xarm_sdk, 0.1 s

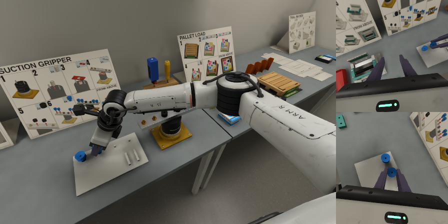R 527 123 43, 19 47 -86, 93 -36 0, 31. L 456 406 211, 54 -5 -84, -10 -100 0, 55. Base. Camera 148 -28 523, 68 -24 -69, -34 -94 0
right.set_servo_cartesian([526.9, 122.7, 43.2, 179.8, -30.6, 68.9])
right.set_gripper_position(207)
left.set_servo_cartesian([456.1, 406.5, 211.5, -179.9, -33.1, -5.6])
left.set_gripper_position(364)
base.move(0.0, 0.0, 0.0)

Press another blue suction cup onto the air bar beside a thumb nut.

right.set_servo_cartesian([527.2, 112.0, 73.2, 179.8, -30.6, 68.4])
right.set_gripper_position(0)
left.set_servo_cartesian([456.0, 406.8, 211.6, -179.9, -33.1, -5.6])
base.move(0.1, 0.1, 0.0)
